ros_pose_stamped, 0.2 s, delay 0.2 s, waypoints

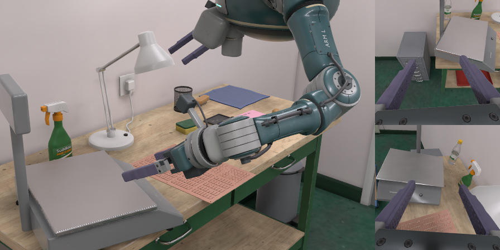R 206 -280 1264, 81 28 -52, 39 -91 12, 80. L 314 356 1217, 63 -59 -50, -66 -75 5, 80. Camera 322 1207 1648, -9 -92 -38, -100 9 3
right_pose: {position: {x: 0.2059, y: -0.2796, z: 1.2635}, orientation: {x: -0.846, y: -0.203, z: -0.490, w: 0.047}}
right_gripper: {position: 0.0800}
left_pose: {position: {x: 0.3142, y: 0.3561, z: 1.2167}, orientation: {x: 0.815, y: -0.296, z: 0.457, w: 0.199}}
left_gripper: {position: 0.0800}

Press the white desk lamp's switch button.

right_pose: {position: {x: 0.1938, y: -0.3997, z: 1.2607}, orientation: {x: -0.881, y: -0.129, z: -0.455, w: 0.017}}
right_gripper: {position: 0.0060}
left_pose: {position: {x: 0.2593, y: 0.2480, z: 1.1758}, orientation: {x: 0.818, y: -0.208, z: 0.394, w: 0.364}}
left_gripper: {position: 0.0600}
